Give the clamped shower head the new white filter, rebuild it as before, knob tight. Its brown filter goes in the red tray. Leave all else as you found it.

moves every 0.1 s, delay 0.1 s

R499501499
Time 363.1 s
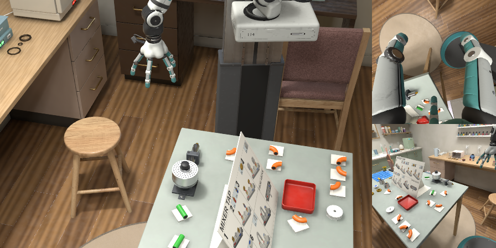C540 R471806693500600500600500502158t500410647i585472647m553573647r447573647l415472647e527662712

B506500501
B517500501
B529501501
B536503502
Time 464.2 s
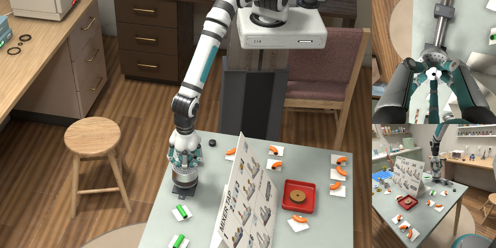C540 R501824581500600500556501417030t500476646i521493646m513518646r487518646l479492646e536697645

hold
R498502498
R498503498
R498507498
R498512498
R498513498
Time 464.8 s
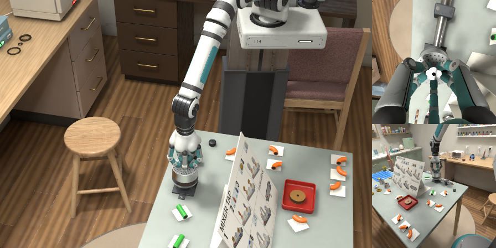C540 R501825581500600500556501417030t500476646i521493646m513518646r487518646l479492646e536698644

R498512497t500508497i493502497m495491495r505492496l508503497
Rt500503499i498501499m498497499r502497499l503501499
Rt500499500i501500500m500501500r500501500l499500500
hold
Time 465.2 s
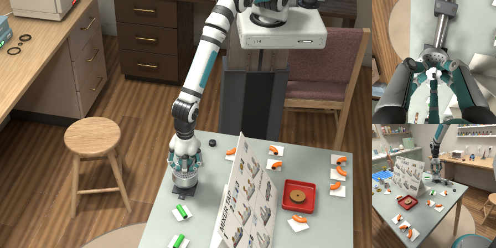C540 R501828581499600500556501417032t500475647i522492646m514519647r486519646l478492647e536700643

Rt500499500i501500500m500501500r499500500
Rm501500500r499500500l499500500
Rt500497500i503499500m502502500r498502500l497499500
Rt500496499m502503499r497503499l496499499
Rr498503499l497499499
Rt500499500i503499500m502503500r499502500l498500500
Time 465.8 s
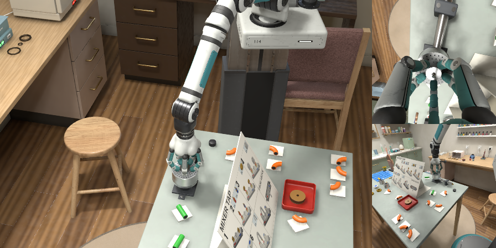C540 R501828581500600500556500417040t500471646i525491646m516522646r484522646l474491646e536700643

Rr499502501
Ri502500500l499500501
hold
Ri501500500l499500500
hold
Rt500498500i502500500m501502500r499502500l498500500
R498497498t500497500i503499500m502503500r498503500l497499500
R498491498t500497500
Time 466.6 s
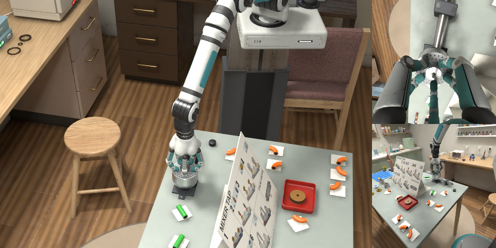C540 R501828581500600500556501417044t500470647i528491646m517524646r482524647l471491646e536699643

R499482499500502500500
R500476501500503500500t500502500i498501500m499499500r501498500l502501500
R504477509500504500500t500505500i496502500m497496500r503496500l504501500
R509484520500505499500
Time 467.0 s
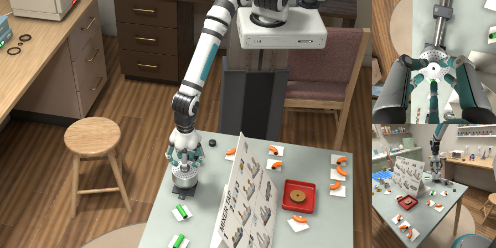C540 R501819582499600500554500416047t500469647i529490646m518526646r481525647l470490646e537691647

R515495532500505499500t500502499i498501499m499498499r502498499l502501499
R519504541500505500500t500505498i493502497m496494497r505494497l507502497
R521509546501505500500t500501500i499500500m500499500r501499500l500501500
R521511547501505500500t500503499i496501499m498497499r503496499l504501499
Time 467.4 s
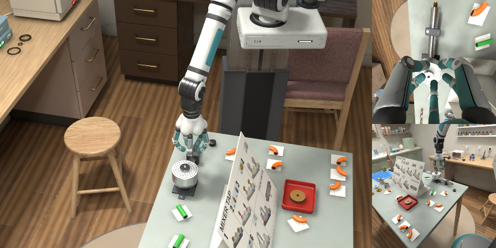C540 R509817598499600499547500412035t500474645i524492645m515521645r485520645l476492645e540679654

R521512546501505500500t500504499i494502498m496495498r504495498l506502498
R521512546501505499500t500499501i502499501m501501501r499502501l499499501
R522512546500505499500l497499502
R521513545500505500500
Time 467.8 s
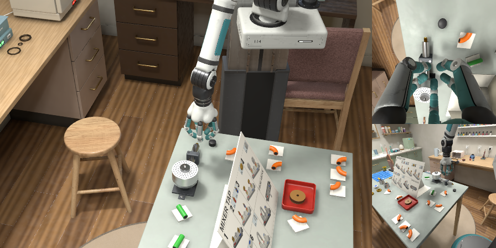C540 R517820616500600500541500409029t500477645i521493644m513518644r488517644l479493644e542674659

R520516542501505500500r498502501
R517519536501504499500t500499500
R510520523501504499500
R504517510501503500500
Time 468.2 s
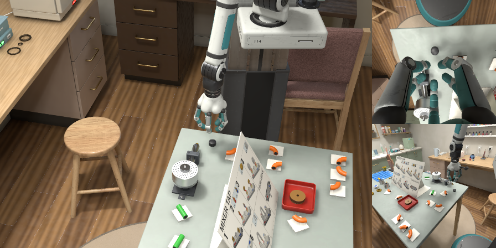C540 R527827636500600500534500406037t500473647i526492646m516521646r484522647l475492647e541672661

R500511502500502500500
hold
hold
hold
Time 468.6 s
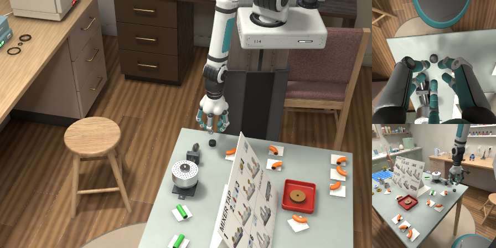C540 R527831638500600499531500405038t500473646i526492646m516521646r484522647l475492647e540673660

hold
hold
R498502499
R498502500
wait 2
